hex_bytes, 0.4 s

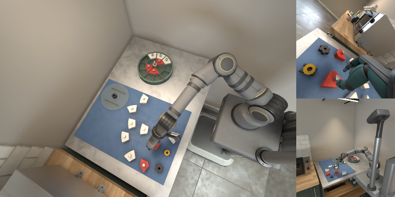R -52 776 42, 1 100 0, -74 0 -67, 16, tips 13 19 104, 13 59 105, 5 36 62. Base. Camera 855, -10 93 36, 99 10 0

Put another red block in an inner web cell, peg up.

7FA801933800800800E1C8018338018017C3801800800800800800800
